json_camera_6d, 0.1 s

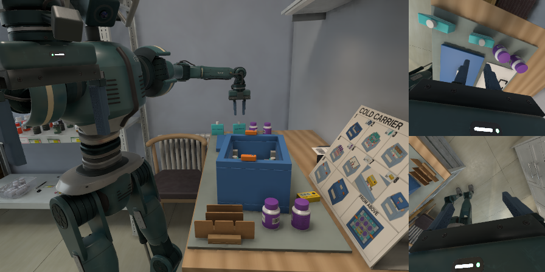R -186 4 333, 5 95 31, -49 29 -82, 110. L 190 -126 1340, 5 96 28, 100 -5 -1, 34. Base. Camera 445, -5 -95 -31
{"right": {"position": [-0.186, 0.004, 0.333], "rotation": [0.870, 0.110, -0.480, -0.490, 0.292, -0.821], "gripper": 0.110}, "left": {"position": [0.190, -0.126, 1.340], "rotation": [-0.001, -0.278, 0.961, 0.999, -0.047, -0.012], "gripper": 0.034}, "base": [0.000, 0.000, 0.000]}

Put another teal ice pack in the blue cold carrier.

{"right": {"position": [-0.186, 0.003, 0.333], "rotation": [0.870, 0.110, -0.480, -0.490, 0.291, -0.822], "gripper": 0.110}, "left": {"position": [0.193, -0.123, 1.373], "rotation": [-0.011, -0.302, 0.953, 0.999, -0.053, -0.005], "gripper": 0.034}, "base": [0.000, 0.000, 0.000]}
